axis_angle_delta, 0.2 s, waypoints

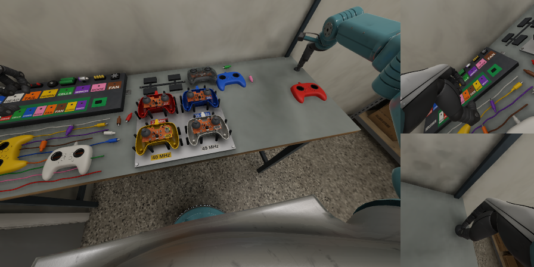R 692 -584 22, 1 0 -100, 77 -64 0, 1, tips 15 35 126, 16 59 126, 7 43 74. L 528 390 142, 0 0 -100, -100 -1 0, 28, tips 16 -17 107, 16 -77 108, 6 -43 74. Base. Camera 198 -13 401, 50 -10 -86, -19 -98 0

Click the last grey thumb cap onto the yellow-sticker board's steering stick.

right position: 0.0 0.0 0.1; gripper: 0.0; thumb: 0.1 0.6 -0.3; index: 0.1 -0.6 -0.3; middle: 0.0 0.0 -0.3
left position: 0.0 0.0 0.0; gripper: 2.8; thumb: 0.0 0.0 0.0; index: 0.0 0.0 0.0; middle: 0.0 0.0 0.0
